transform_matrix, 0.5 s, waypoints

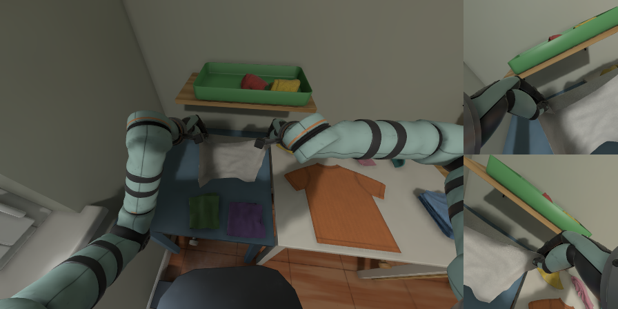R 484 -137 1023, 27 15 -95, 95 -22 24, 0, tips 13 39 102, 17 46 105, 3 45 104. L 513 59 1022, 22 -39 -90, -97 1 -24, 0, tips 13 -39 102, 16 -46 105, 3 -45 104. Base. Head -3 41. Camera 149 -5 1353, 65 -4 -76, -5 -100 1
right matrix: 0.170 0.946 0.274 0.484 0.964 -0.217 0.151 -0.137 0.202 0.239 -0.950 1.023; gripper: 0.000; thumb: 0.013 0.039 0.102; index: 0.017 0.046 0.105; middle: 0.003 0.045 0.104
left matrix: -0.105 -0.970 0.220 0.513 -0.922 0.012 -0.388 0.059 0.374 -0.243 -0.895 1.022; gripper: 0.000; thumb: 0.013 -0.039 0.102; index: 0.016 -0.046 0.105; middle: 0.003 -0.045 0.104
base: 0.000 0.000 0.000
head: -0.049 0.719

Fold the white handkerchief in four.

right matrix: 0.170 0.947 0.274 0.482 0.964 -0.217 0.151 -0.146 0.202 0.238 -0.950 1.023; thumb: 0.014 0.048 0.098; index: 0.017 0.036 0.101; middle: 0.004 0.042 0.103
left matrix: -0.152 -0.976 0.156 0.511 -0.759 0.014 -0.651 0.055 0.634 -0.217 -0.743 1.022; thumb: 0.015 -0.049 0.097; index: 0.016 -0.035 0.100; middle: 0.004 -0.041 0.102
